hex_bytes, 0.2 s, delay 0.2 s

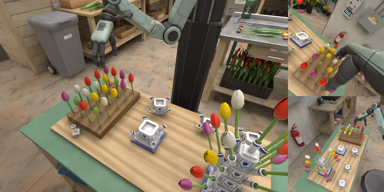R -182 361 703, 0 100 0, -40 0 -91, 107, tips 20 -8 149, 30 117 150, 8 121 150, -13 48 80. Camera 1431, -1 66 76, 100 2 0

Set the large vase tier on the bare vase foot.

A1381B8F47EC7F978B4EE80082B8028067F27FE8007D5800800800800
